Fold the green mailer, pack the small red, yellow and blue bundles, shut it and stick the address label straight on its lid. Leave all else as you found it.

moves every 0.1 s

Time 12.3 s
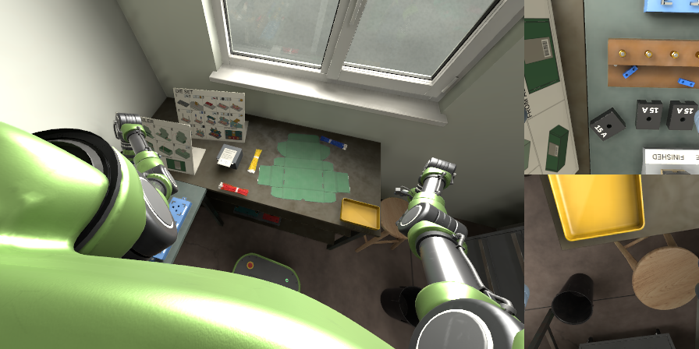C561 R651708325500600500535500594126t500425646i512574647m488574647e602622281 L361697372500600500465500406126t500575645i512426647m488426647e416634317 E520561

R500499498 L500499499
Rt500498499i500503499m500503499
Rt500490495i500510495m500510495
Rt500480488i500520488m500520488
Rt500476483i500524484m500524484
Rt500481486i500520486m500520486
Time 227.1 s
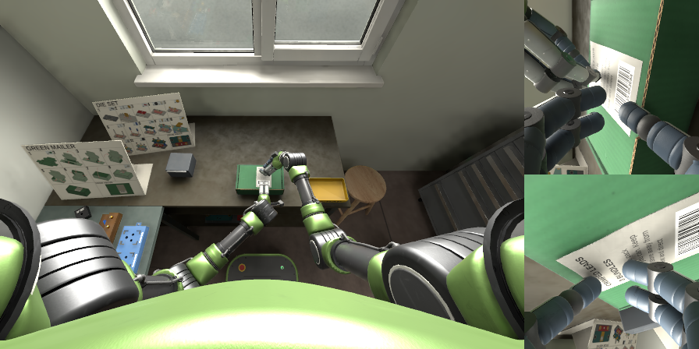C562 R500712375438578505471483406017t500483645i512517647m488518647e547652273 L499710348501544590499590456009t500514645i512487647m488488646e437655247 E500562

Rt500493502 L500500498
hold
Rt500492502
hold
Ri500499499
Rt500491502
hold
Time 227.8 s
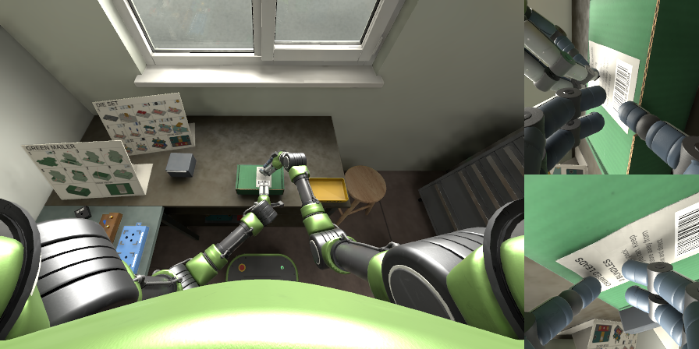C562 R500712375438578505471483406017t500483645i512516646m488518647e547652273 L499710347501544590499590456009t500514646i512487647m488488646e437655246 E500562

L500501501
hold
Rt500490503
Ri500501500
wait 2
L500498494t500508500i500492500m500491500
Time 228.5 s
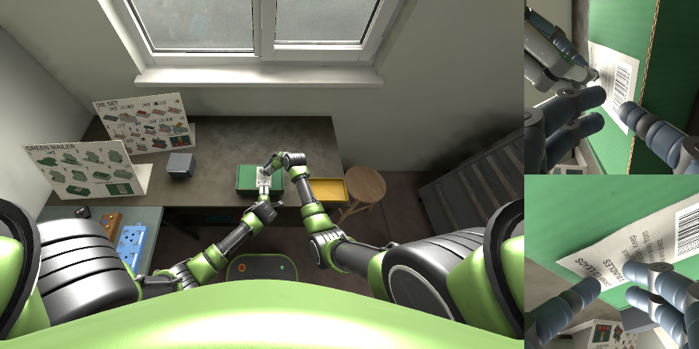C562 R500712375438578505471483406017t500483645i512517646m488518647e547653273 L499710348501544590499590456009t500514646i512487647m488488646e437655247 E500562

R500504498t500489504 L497496489t500517500i500483500m500483500
R499501497501500500500 L480490489t500524500i500476500m500476500
R498497494502500500500 L459485493499500500500
R497494491503499500500t500489503 L441480497
R497493488503499500500 L433477498m500495500
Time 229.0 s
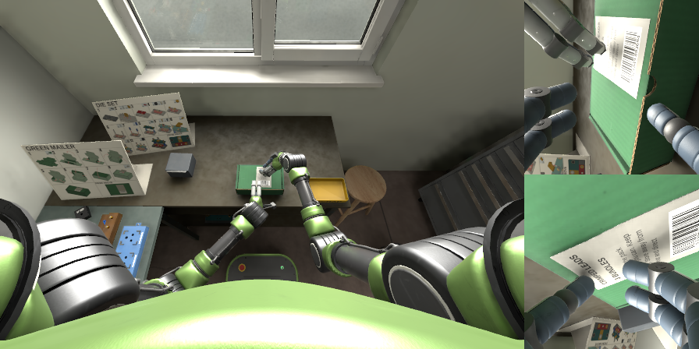C562 R500711374438578506472485405025t500476648i512517646m488518647e547653270 L488706344502545589499589455057t500538646i512464647m488464646e431654238 E500562

R498494482t500498500 L429476497
R499496479t500507498 L431476496
R500501481t500509497 L448482497502499500500
R500505488 L469488498
R500509495500500500500t500504499 L486495500
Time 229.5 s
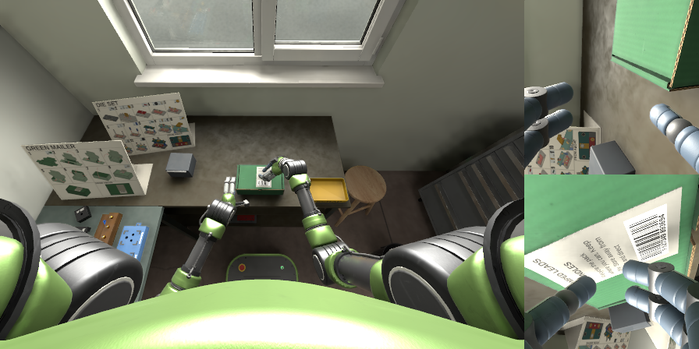C562 R499710367438578507472487405020t500480646i512517646m488518647e549654263 L463697344502544590500590456059t500539646i512462647m488462646e430650222 E500562

R500510498
R500507499
hold
hold
Ri500499501
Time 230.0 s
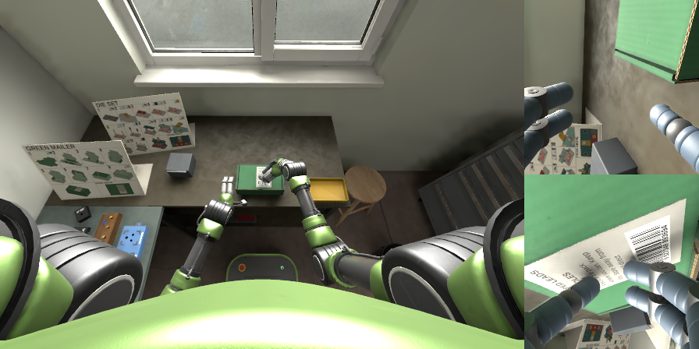C562 R499712367438578508472487405018t500482646i512518646m488518647e549654263 L462697344502544590500590456059t500539646i512462647m488462646e431650221 E500562

hold
hold
R500504497504491499500t500490500i500509501m500508500
R500504496508483498500t500479499i500520500m500516499
R500505496508483498500t500469498i500527500m500524499
R501504497505490499500t500463497i500539499m500524500
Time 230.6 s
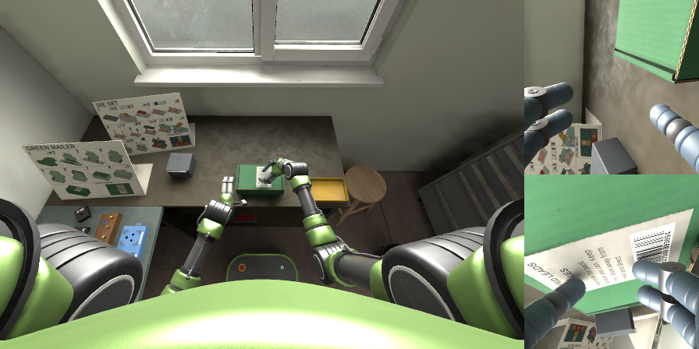C562 R499712366438578504485494401047t500466645i512528646m488531647e549654263 L462697344501544590500590456059t500539646i512462647m488462646e431650221 E500562

Rt500468496i500537497m500517500
R500503498t500477496i500530496
R499497499t500489498i500506499
R497492499t500498500i500490502
R491490499t500511504i500491503m500498500
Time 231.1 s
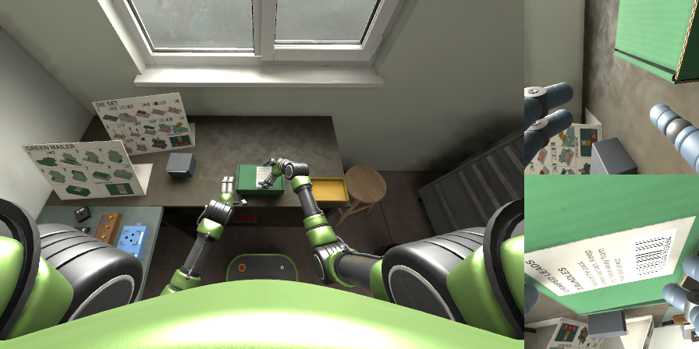C562 R499712366438579504488495401101t500435641i512559644m488547647e549654262 L462697344501544590500590456059t500539646i512462647m488462646e431650221 E500562

R486493499t500518504i500490502m500495500
R483497499t500511503m500501500
R485501500t500505501m500501500
R489506499t500502500i500497500m500503500
R495509499t500502500
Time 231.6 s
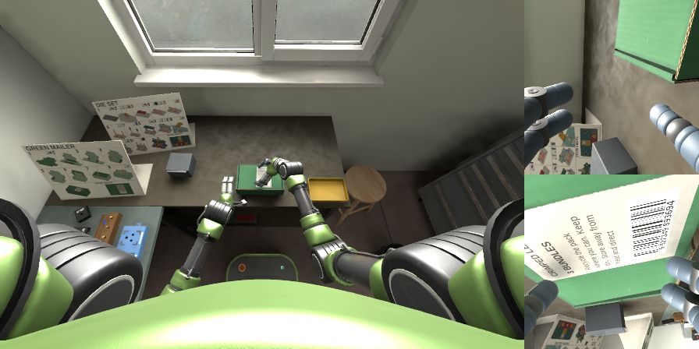C562 R493711366438579503489495401082t500449645i512549646m488547647e548654264 L462697344501544590500590456059t500539646i512462647m488462646e431650221 E500562

R499508499
hold
R502500498
R505495498t500500501
R515493498
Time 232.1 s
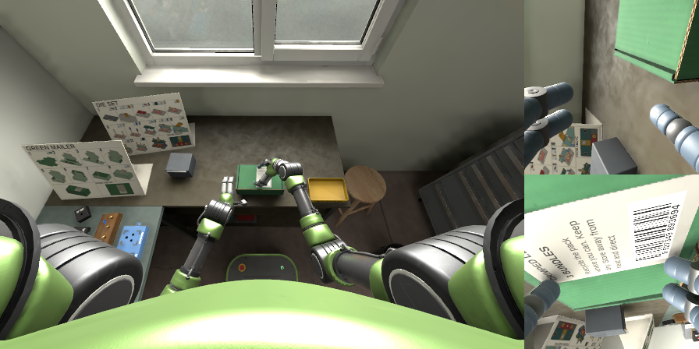C562 R493712366438579504489496401080t500451645i512548646m488548647e548654264 L462697344501544590500590456059t500539646i512462647m488462646e431650221 E500562

R526493499
R534496499
R535500498
R525504499
R513508499
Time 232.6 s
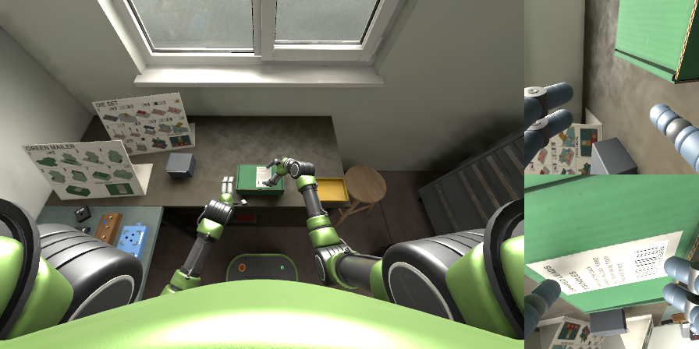C562 R505711366438579503488495401080t500451646i512548646m488548647e550655262 L462697344501544590500590456059t500539646i512462647m488462646e430650221 E500562

R503508499
R500505499
R500500498
R500494498t500498499
R500486499
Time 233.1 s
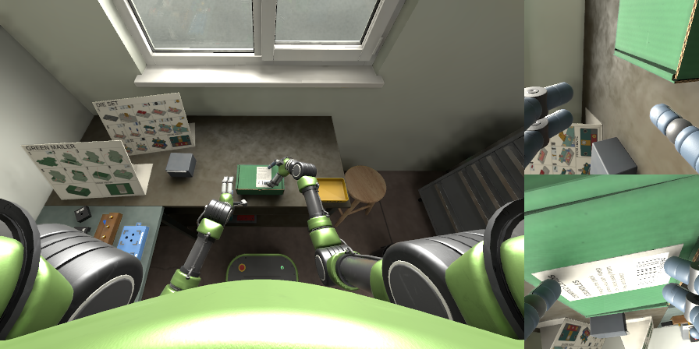C562 R506712366438579504489496401080t500451646i512548646m488548647e551655262 L462697344501544590500590456059t500539646i512462647m488462646e431650221 E500562

R503479498
R519474491498504500500t500501500
R538472481496509501500t500501500
R555471474494513501500
R559472472493514501500
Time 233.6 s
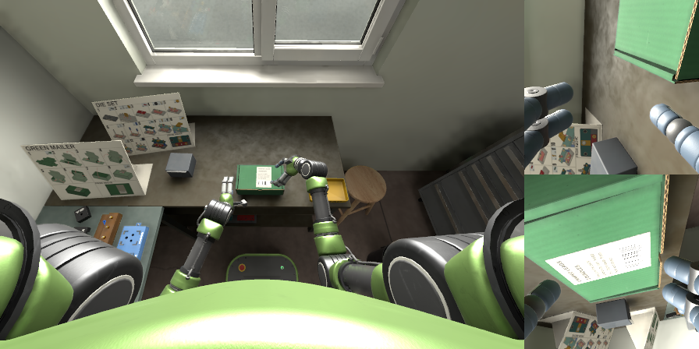C562 R517701361438578506480492402080t500451645i512548646m488548647e552655254 L462697344501544590500590456059t500539646i512462647m488462646e431650221 E500562

R543480480495510501500
R522490489
hold
R501499499
hold
